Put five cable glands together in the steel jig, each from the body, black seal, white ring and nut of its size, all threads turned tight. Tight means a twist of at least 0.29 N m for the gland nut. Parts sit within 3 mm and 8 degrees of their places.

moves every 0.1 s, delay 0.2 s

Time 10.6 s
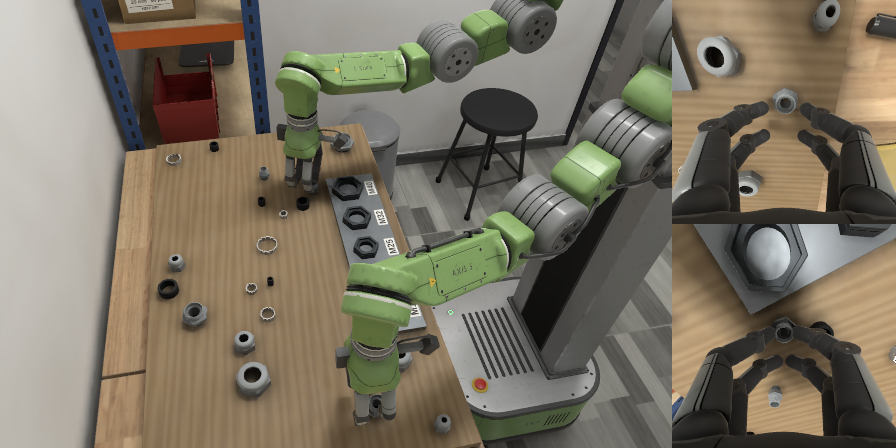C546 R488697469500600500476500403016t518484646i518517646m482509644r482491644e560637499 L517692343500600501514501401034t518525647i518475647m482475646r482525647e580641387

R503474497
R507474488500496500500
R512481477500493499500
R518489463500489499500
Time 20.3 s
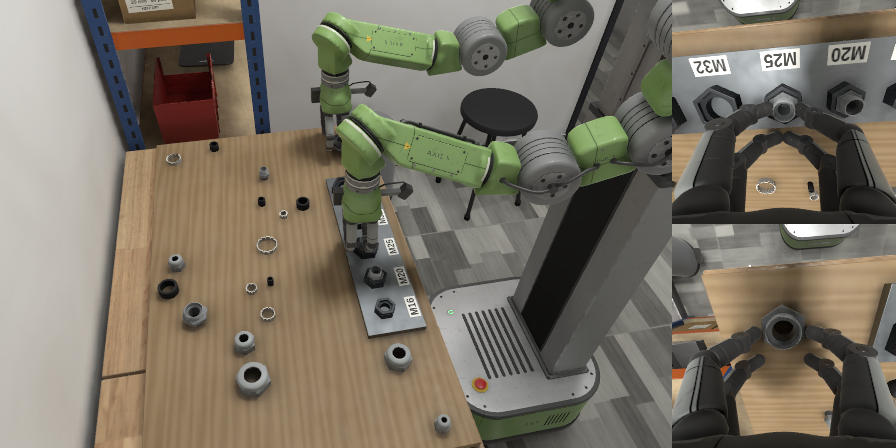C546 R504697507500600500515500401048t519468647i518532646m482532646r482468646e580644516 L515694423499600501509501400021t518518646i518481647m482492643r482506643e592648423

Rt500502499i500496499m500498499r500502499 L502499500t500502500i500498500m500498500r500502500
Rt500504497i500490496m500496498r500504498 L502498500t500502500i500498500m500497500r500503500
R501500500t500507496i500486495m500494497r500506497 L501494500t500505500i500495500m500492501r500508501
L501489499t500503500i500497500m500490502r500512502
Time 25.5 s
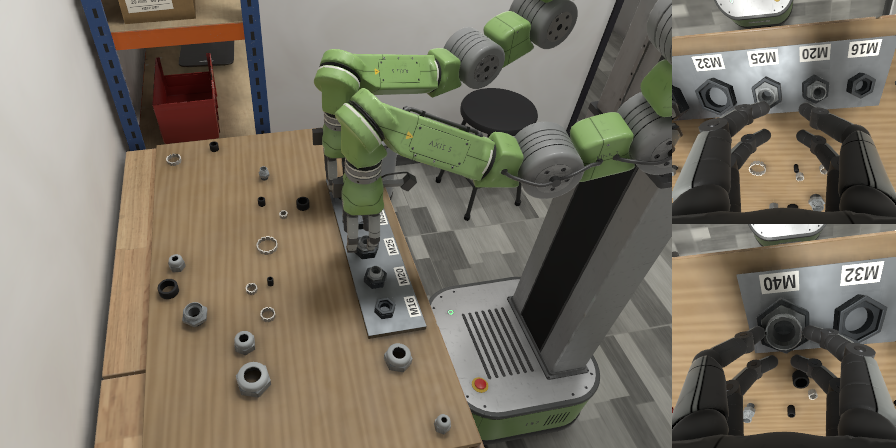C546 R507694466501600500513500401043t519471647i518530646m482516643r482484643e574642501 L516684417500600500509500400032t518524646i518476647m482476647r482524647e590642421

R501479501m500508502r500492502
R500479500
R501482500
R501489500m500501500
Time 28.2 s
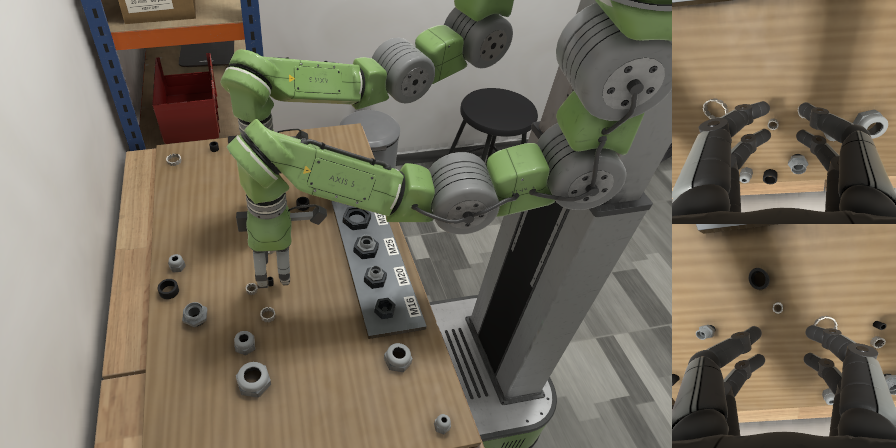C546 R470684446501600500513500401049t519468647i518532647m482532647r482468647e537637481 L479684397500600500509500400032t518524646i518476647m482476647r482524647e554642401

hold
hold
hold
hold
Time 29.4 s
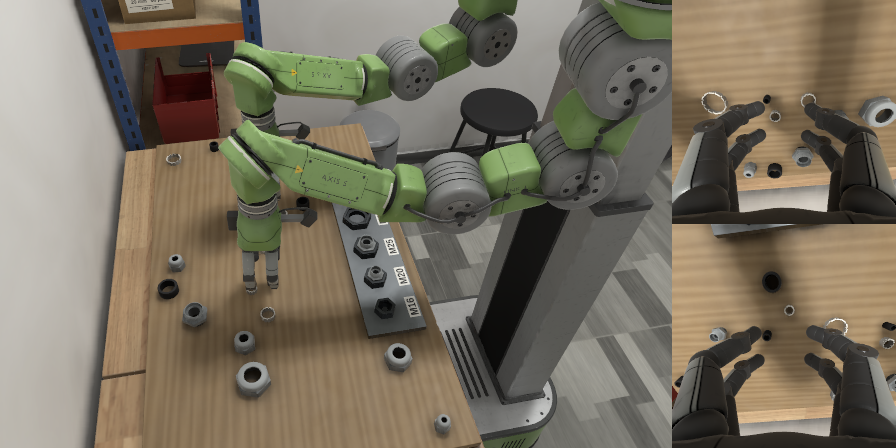C546 R470684453501600500511499401049t519468647i518533647m482533647r482467647e539638484 L472685397496600500503500400044t518530646i518470647m482470647r482530647e549643401

R509498565501503500500 L441504505502517513500
R509497566501503500500 L441504504503517513500
R509497566501504500500 L444504504503517513500
R509497564501504500500 L453506503503514512500
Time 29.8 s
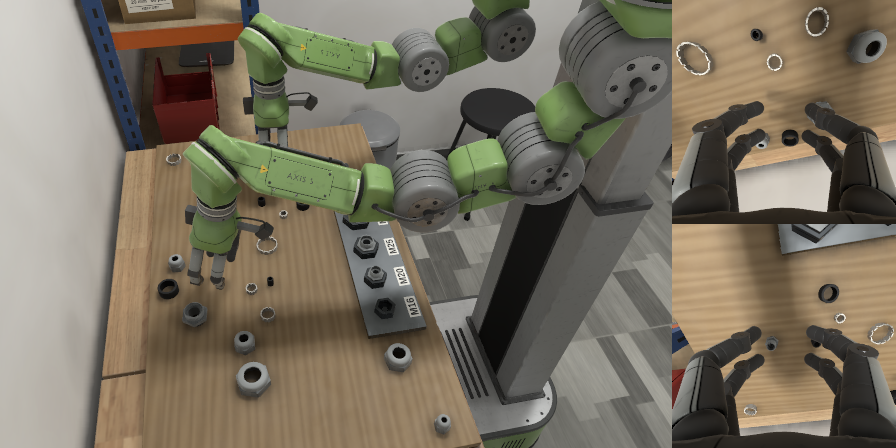C546 R473683477500600499507499400049t519468647i518533647m482533647r482467647e546639494 L449686400482598504480500402045t518531646i518469647m482470647r482530647e536641400

R509497562501503500500 L464508501503511509500
R508497555501502500500 L478511500502507506500
R507498544501502500500 L490513500501503504500
R505501528 L498512500
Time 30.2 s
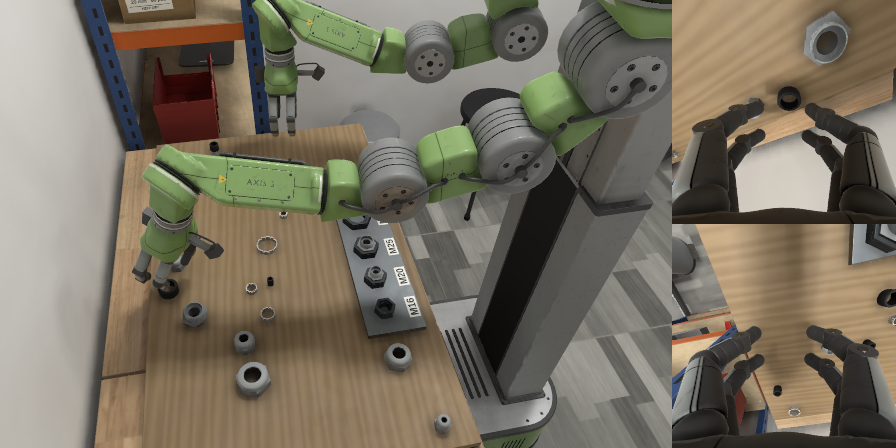C546 R476682501500600499503499400049t519468647i518533647m482533647r482467646e551638501 L430689401471595512462500407045t518531646i518469647m482470647r482530647e525633398

R503503515502501500500 L500506500
R502504506 L501502500
R501504501
R501502499500500500500
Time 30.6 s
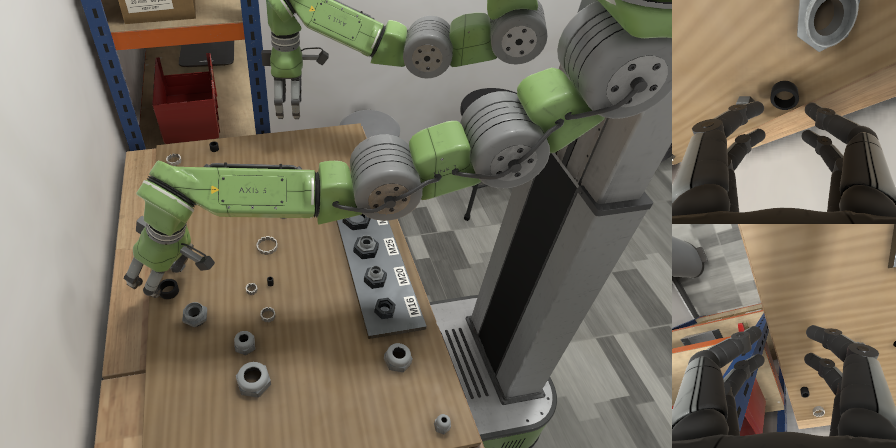C546 R478682517500600499501499400049t519468647i518533647m482533647r482467646e552638504 L425694401468593515458500409045t518531646i518469647m482470647r482530647e523632398

hold
hold
hold
hold
L502501499
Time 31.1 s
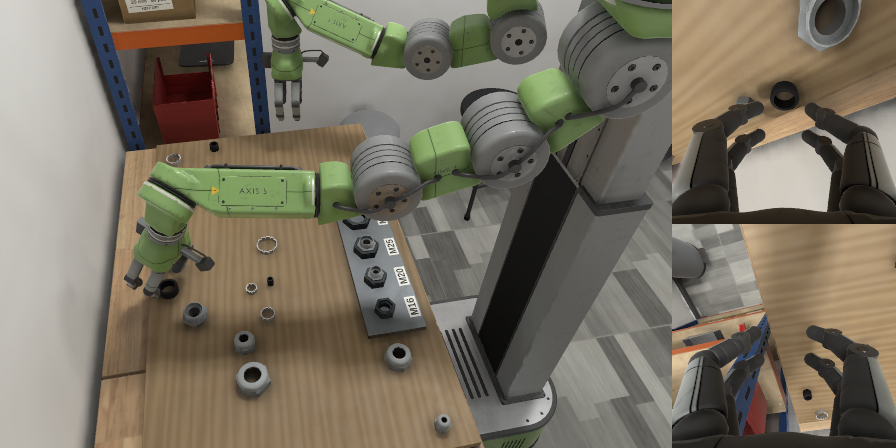C546 R478684517500600500500500400049t519468647i518533647m482533647r482467646e552639504 L425694401467593515458500409045t518531646i518469647m482470647r482530647e523632398

L501503499
L501506500
L501507500
L502507500
L501504500t500498500i500503500m500503500r500497500
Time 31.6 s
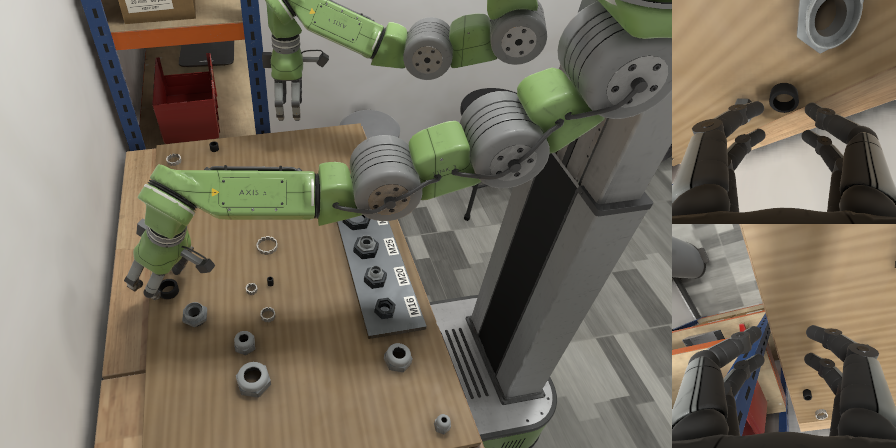C546 R478684517500600500500500400049t519468647i518533647m482533647r482467646e552639504 L425695401467593515458500409045t518531646i518469647m482470647r482530647e523632398

L501502500t500492500i500509500m500509500r500491500
L502501500t500488500i500512500m500512500r500488500
Lt500489500i500511500m500511500r500489500
Lt500499499i500504498m500503498r500497498
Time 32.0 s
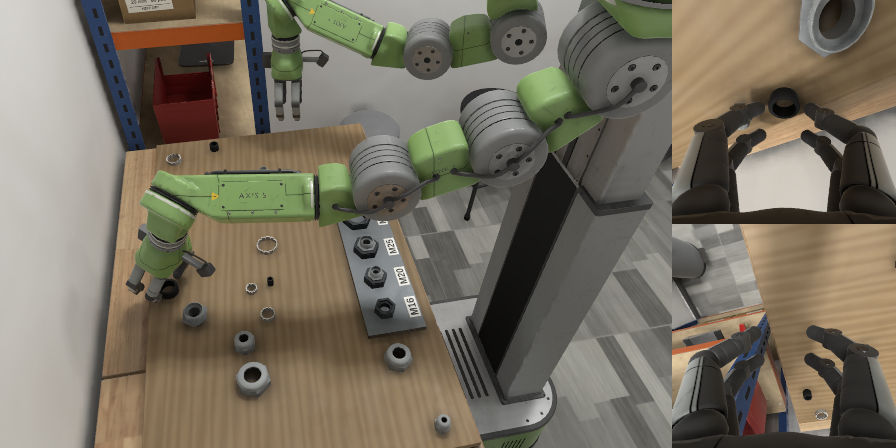C546 R478684517500600500500500400049t519468647i518533647m482533647r482467646e552639504 L425698401467593515458500409040t518528646i518472647m482472647r482528647e523632398

Lt500497498i500510496m500505497r500495497
Lt500494497i500514495m500508496r500492496
Lt500492497i500511496
Lt500490497i500512497m500507498r500493498
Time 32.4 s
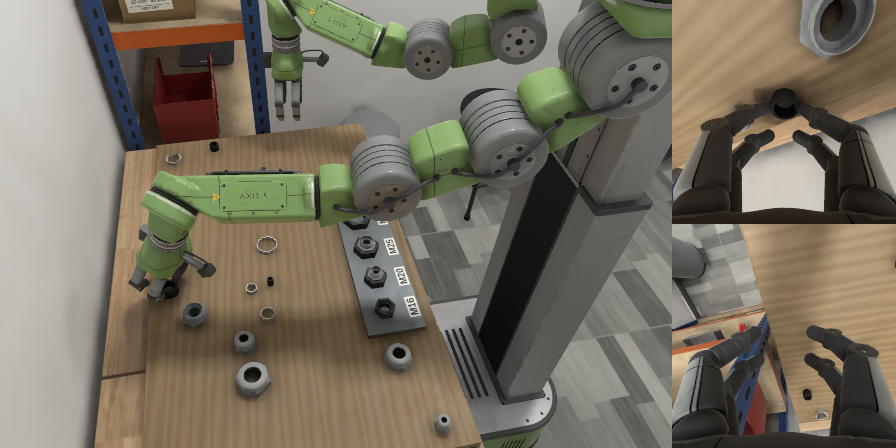C546 R478684517500600500500500400049t519468647i518533647m482533647r482467646e552639504 L425698401467593515458500409030t518523646i518478646m482482645r482518645e523633398

L501495499t500490497m500505499
L501490500r500497500
L502480500t500490498i500512497r500497500
L503473501
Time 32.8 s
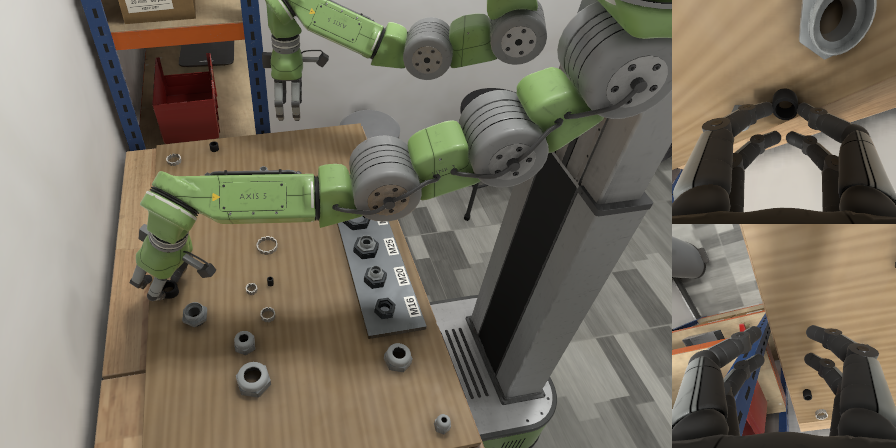C546 R478684517500600500500500400049t519468647i518533647m482533647r482467646e552639504 L425698401468593515458500409025t518521646i518481646m482490642r482510642e523633398

L507473504
L513481509500499500500
L524490518500497500500i500513496m500502500
L535495527500495500500
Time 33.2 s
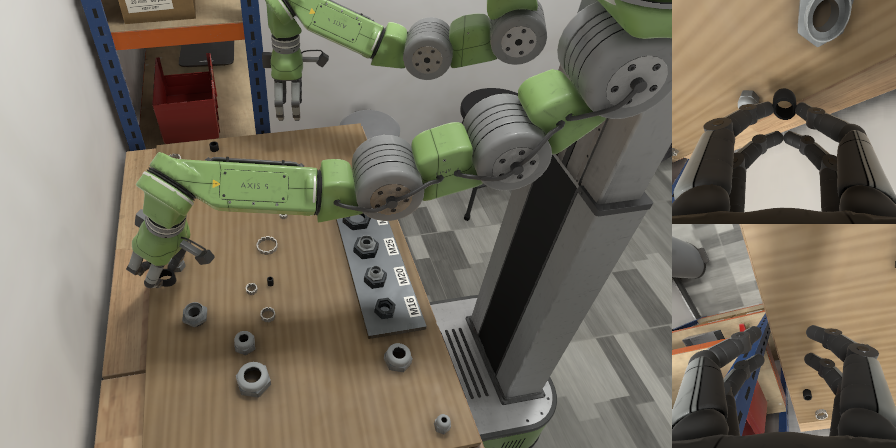C546 R478684517500600500500500400049t519468647i518533647m482533647r482467646e552639504 L426689402467593515458500409023t518519646i518481646m482492642r482507642e524633398

L545498534500494500500
L551498537500493499500
L553499539501493499500
L553498540501493499500e541521514
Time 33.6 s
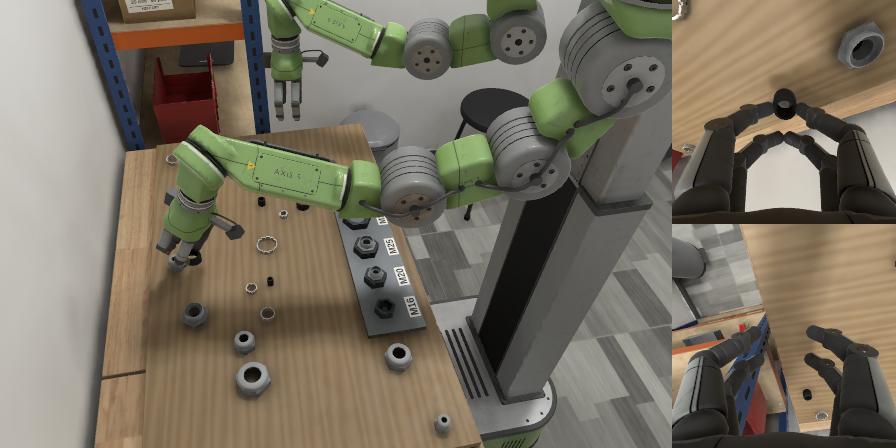C546 R478684517500600500500500400049t519468647i518533647m482533647r482467646e552639504 L439686412466593512464499407022t518520646i518482646m482493642r482508643e536643404

L552499540500493499500e538518513
L552499540500493499500e537515511
L552499540500493499500
L553499540501493499500
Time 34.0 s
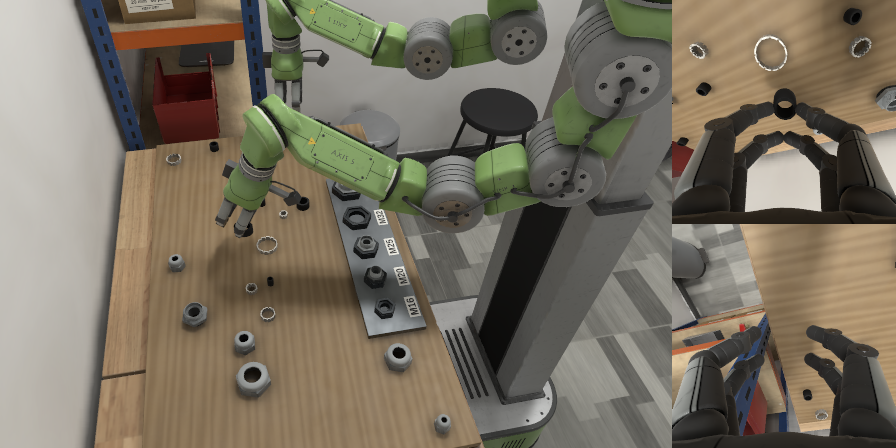C546 R478684517500600500500500400049t519468647i518533647m482533647r482467646e552639504 L458685427465593510473500404022t518520646i518482646m482493643r482508643e554652410

L553499539501493499500
L553499540500493499500
L552498540500493499500
L551499539501494499500
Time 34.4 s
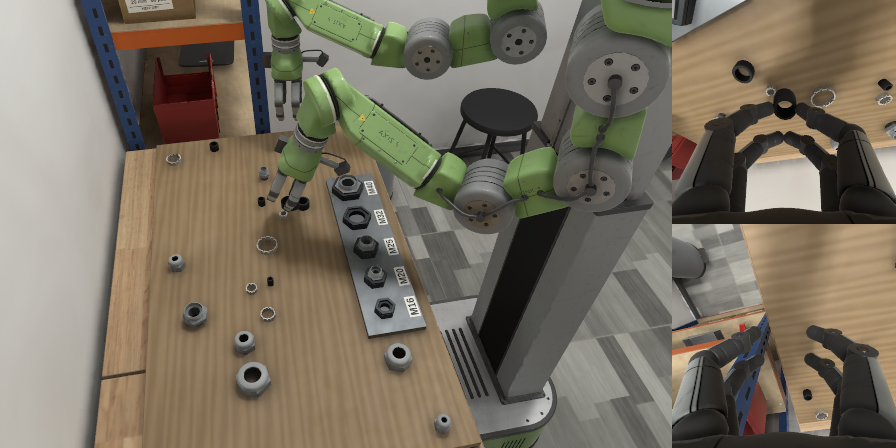C546 R478684517500600500500500400049t519468647i518533647m482533647r482467646e552639504 L481684445464593506484500401022t518520646i518482646m482493643r482508643e569656413

L544499533501494500500
L536500526500495500500
L524502517500497499500
L513504509
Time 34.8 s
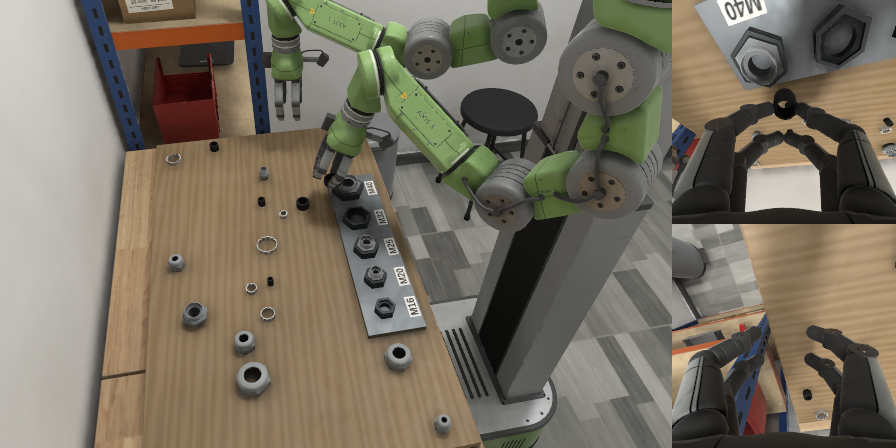C546 R478684517500600500500500400049t519468647i518533647m482533647r482467646e552639504 L501684461463593502494500400022t518520646i518482646m482493643r482508643e579656414

L505505504
L502505501
hold
Lt500490497i500511497
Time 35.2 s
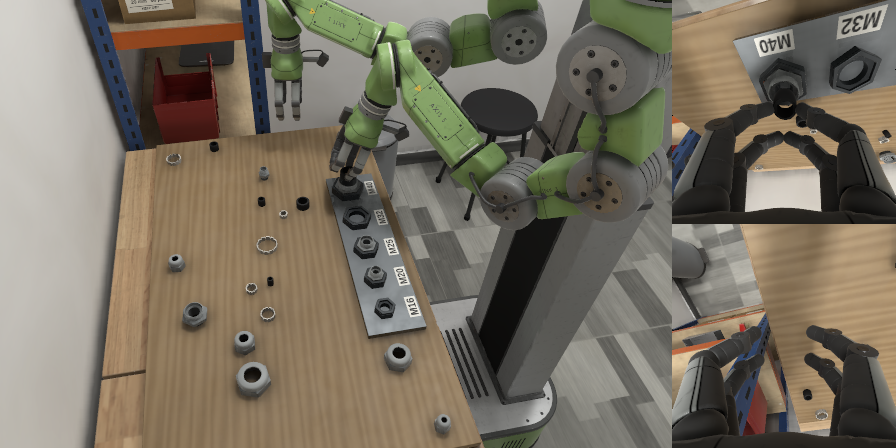C546 R478684517500600500500500400049t519468647i518533647m482533647r482467646e552639504 L508685466464593501496500400022t518520646i518482646m482493643r482508643e581655415

hold
L501500499
hold
hold
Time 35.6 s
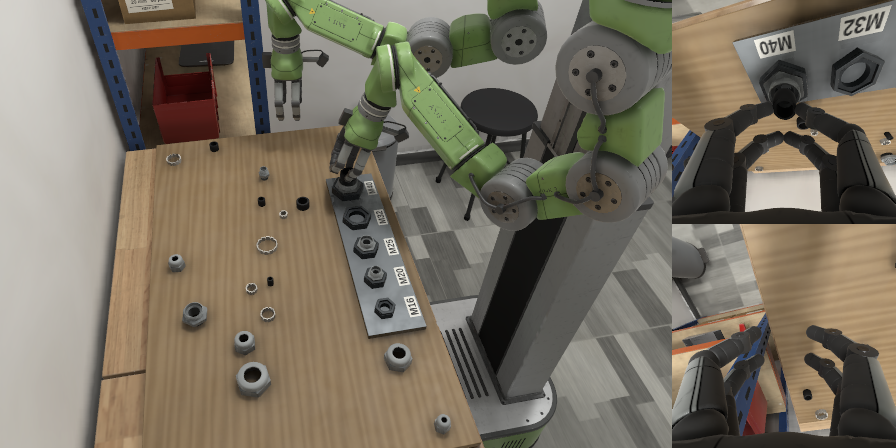C546 R478684517500600500500500400049t519468647i518533647m482533647r482467646e552639504 L508686466464593501496500400022t518519646i518481647m482493643r482508643e581656415

L501500500
L501502500
L500503500500502500500
L500503500500506500500
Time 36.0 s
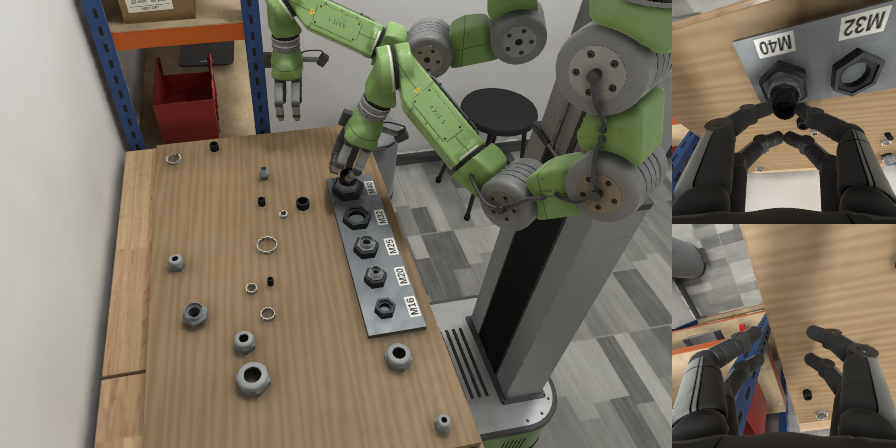C546 R478684517500600500500500400049t519468647i518533647m482533647r482467646e552639504 L508686466464593501496500400022t518519646i518481647m482493643r482508643e581656415

L501502500500512500500
L502503500500517500500
L502502501501519500500
L502502501500519500500
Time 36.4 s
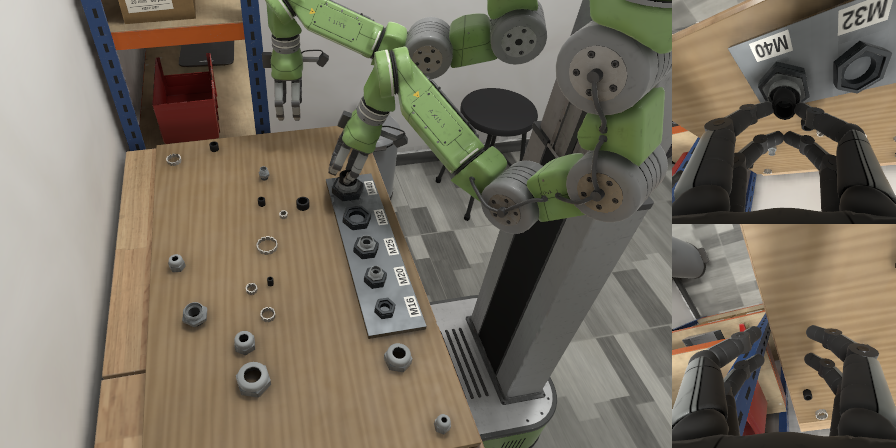C546 R478684517500600500500500400049t519468647i518533647m482533647r482467646e552639504 L507688467465593505484500401022t518519646i518481647m482493643r482508643e581657414

L502503501500520500500
L502503501500520500500
L502503501500519500500
L502504501500520500500e500506498
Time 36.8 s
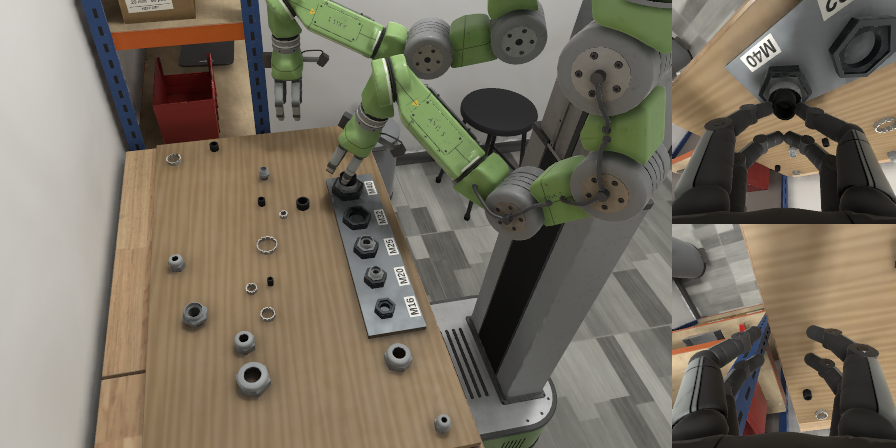C546 R478684517500600500500500400049t519468647i518533647m482533647r482467646e552639504 L508689468468593515457500410022t518518646i518481647m482493643r482508643e582658412

L502504501500520500500
L503504501500520500500
L503504501500519500500
L503504501500518500500
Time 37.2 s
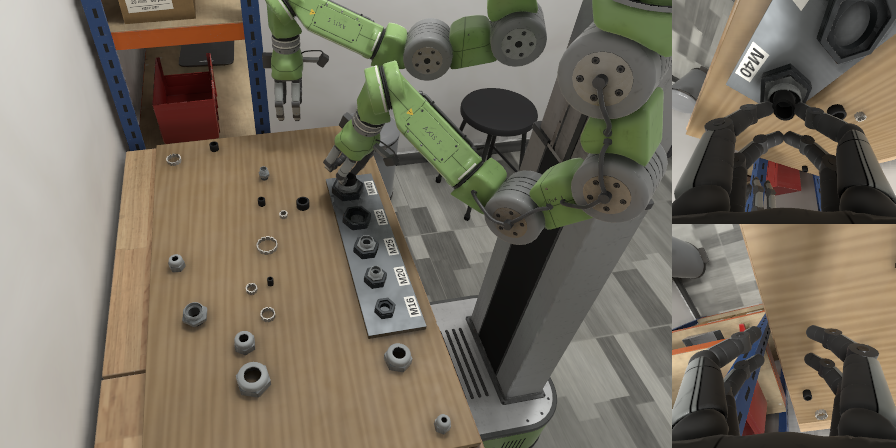C546 R478684517500600500500500400049t519468647i518533647m482533647r482467646e551639504 L508689469473593523434500425021t518518646i518481646m482493643r482508643e582660411

L502504501501514500500
L502504501501510500500
L502504501500505500500
hold
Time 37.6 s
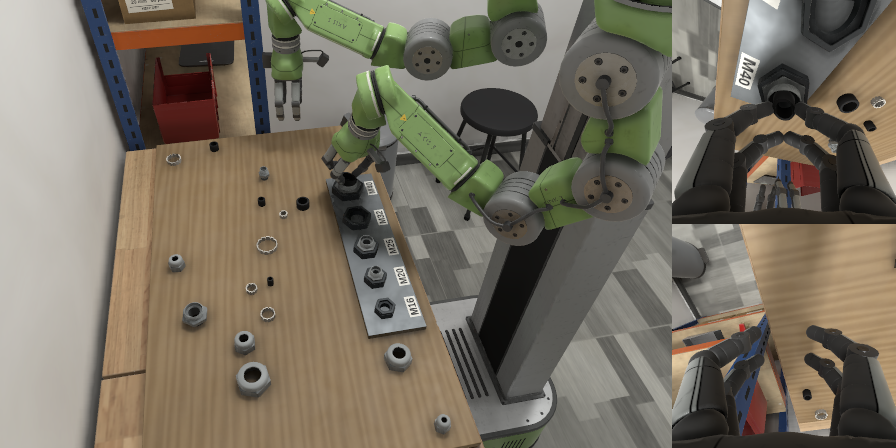C546 R478684517500600500500500400049t519468647i518533647m482533647r482467646e551639504 L509690469479593529419500442020t519518646i518482646m482493643r482508643e581660410

hold
L502502500t500494498i500508498
Lt500498499i500503499m500501500
Lt500501500i500499500m500499500r500501500
L501501500500500500500t500501500i500498500m500498500r500502500
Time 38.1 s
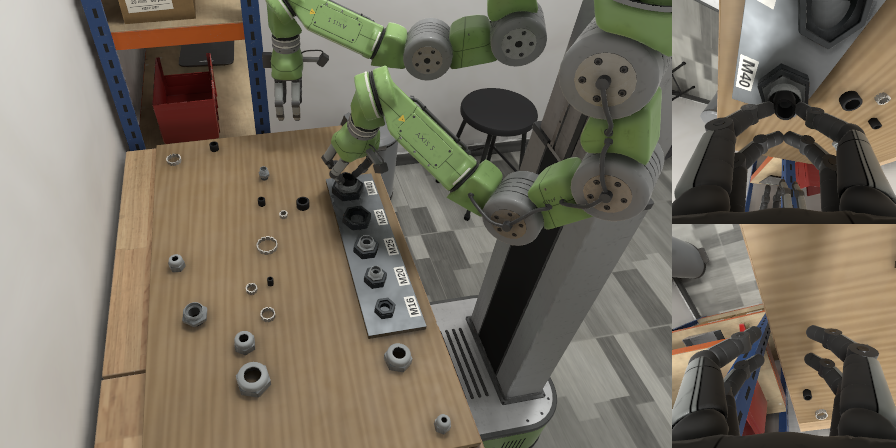C546 R478684517500600500500500400049t519468647i518533647m482533647r482467646e551639504 L509690469480593530417500444020t519519646i518482646m482493643r482508643e581660411

Lt500501500i500497501m500497500r500503500
L501500500t500501499i500497500m500497500r500503500
L501497500t500505500i500493501m500491502r500509502
L501492499t500511500i500486501m500483503r500516503
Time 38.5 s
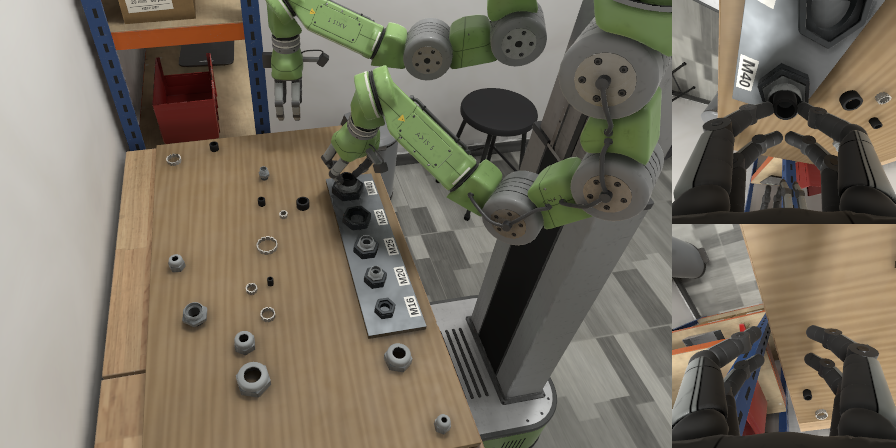C546 R478684517500600500500500400049t519468647i518533647m482533647r482467646e551639504 L509690469480593530417500445025t519522647i518481645m482491643r482510643e581660411

L499486499500499500500t500511500i500486501m500483503r500516503
L495482499499497499500t500497500i500502500m500496502r500504502
L487486497498492498500i500505500
L477493495496487497500t500489500i500510500m500503501
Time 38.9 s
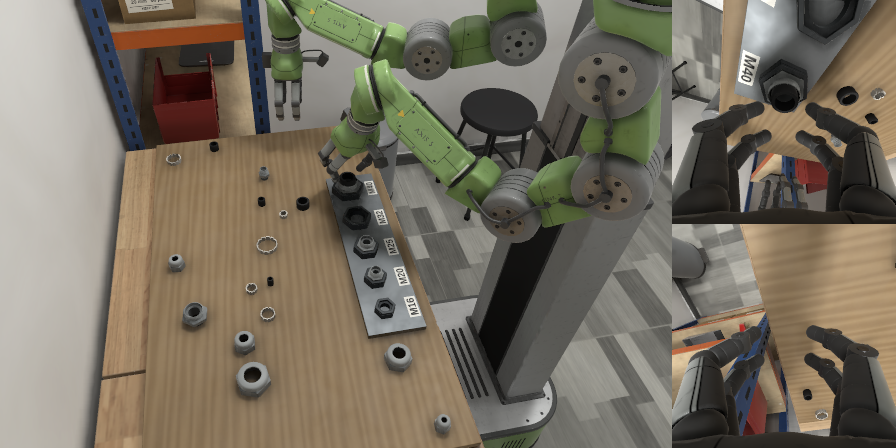C546 R478684517500600500500500400049t519468647i518533647m482533647r482467646e551639504 L509686469480594529417500444048t519532646i518469647m482476646r482524646e580659411

L466499494494482495500t500495500i500505500m500502500
L458500493493478494500t500497500i500505500m500501500
L453500491493476493500t500497499i500504499m500506499r500495499
L452500490494475492500t500499500i500502500m500501500r500499500
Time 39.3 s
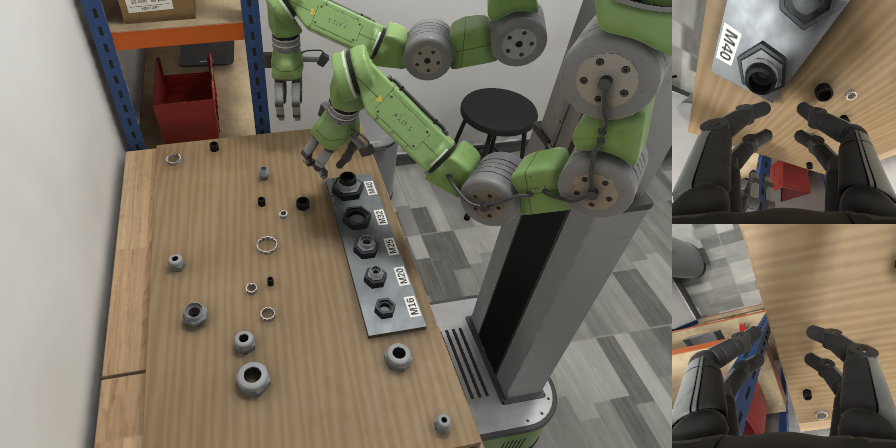C546 R478684517500600500500500400049t519468647i518533647m482533647r482467646e552639504 L497684467481596519430500428028t519521646i518478647m482479646r482521646e572654416

L452500489495474492500
L453501489495474492500r500502501
L456505489496476492500
L461509490498479493500
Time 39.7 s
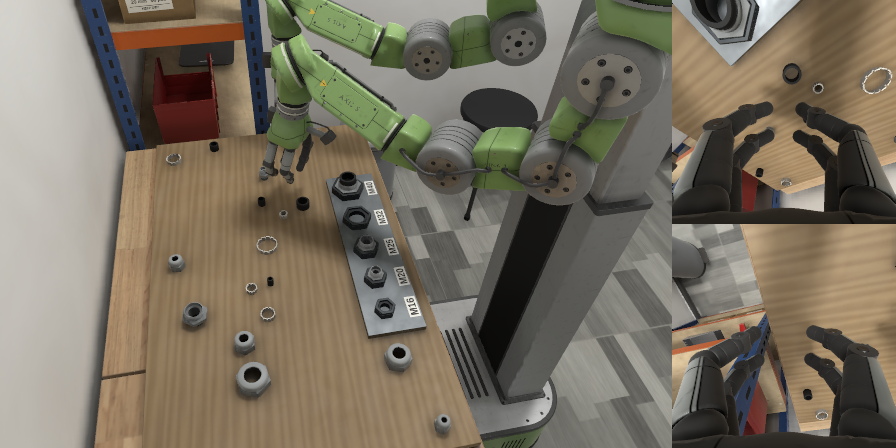C546 R478684518500600500500500400049t519468647i518533647m482533647r482467646e552639504 L477684462489599505460500408024t519520646i518480646m482481646r482519646e553644424

L472515492499484495500
L482518494500490497500
L492519496500495499500
L498516498
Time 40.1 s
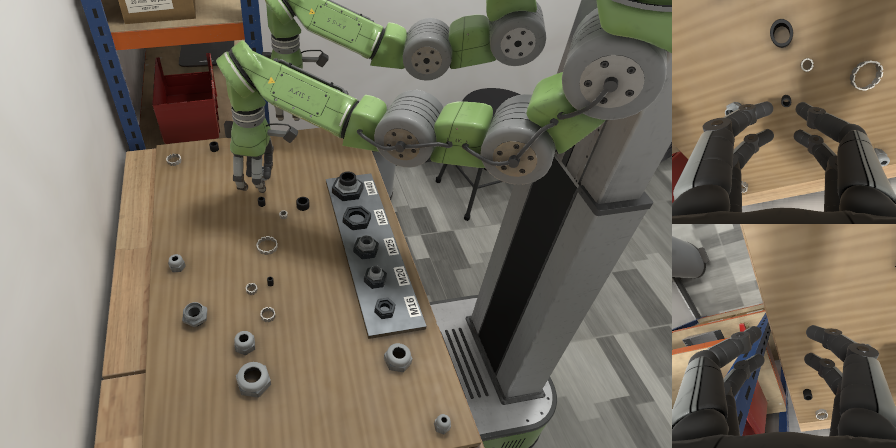C546 R477684517500600500500500400049t519468647i518533647m482533647r482467646e552639504 L463689459499600500486500401024t519520646i518480646m482480646r482520647e535633428

L501511500
L501505500
hold
L501500499
